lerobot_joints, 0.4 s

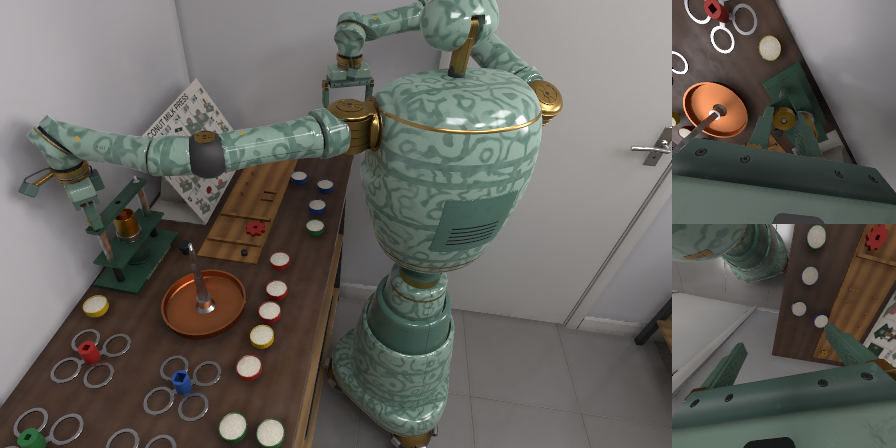R joints 124 -16 -95 81 -91 99 -116, 313 160 314, 0 -1 -100, 0 100 -1, 110. L joints 94 106 -83 39 125 -118 -97, 84 821 223, 0 -2 -100, 94 34 -1, 29. Torso joints 377. Base. Camera -765 526 892, 71 -23 -67, -28 -96 4
{"right_j1.pos": 124.1, "right_j2.pos": -16.2, "right_j3.pos": -94.8, "right_j4.pos": 81.2, "right_j5.pos": -90.7, "right_j6.pos": 99.5, "right_j7.pos": -116.4, "right_grip.pos": 100, "left_j1.pos": 94.4, "left_j2.pos": 105.6, "left_j3.pos": -82.5, "left_j4.pos": 39.1, "left_j5.pos": 125.0, "left_j6.pos": -117.5, "left_j7.pos": -97.0, "left_grip.pos": 27, "t1.pos": 377.3, "forward.pos": 0.0, "left.pos": 0.0, "turn_left.pos": 0.0}

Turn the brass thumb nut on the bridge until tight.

{"right_j1.pos": 124.1, "right_j2.pos": -16.2, "right_j3.pos": -94.8, "right_j4.pos": 81.2, "right_j5.pos": -90.7, "right_j6.pos": 99.5, "right_j7.pos": -116.4, "right_grip.pos": 100, "left_j1.pos": 94.3, "left_j2.pos": 105.4, "left_j3.pos": -82.3, "left_j4.pos": 38.9, "left_j5.pos": 125.0, "left_j6.pos": -117.7, "left_j7.pos": -97.0, "left_grip.pos": 36, "t1.pos": 377.3, "forward.pos": 0.1, "left.pos": -0.1, "turn_left.pos": 0.0}
